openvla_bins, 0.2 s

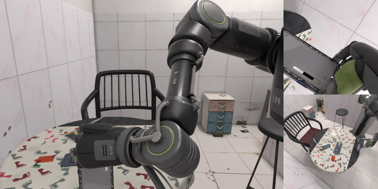R -105 118 443, -25 6 97, -96 9 -25, 52, tips 17 4 113, 17 94 111, 6 51 61, -12 48 55, -26 46 51. Camera 383, -1 -97 -26

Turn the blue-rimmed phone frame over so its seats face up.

128 131 128 128 128 128 114 128 128 128 128 128 128 128 128 128 128 128 128 128 128 128
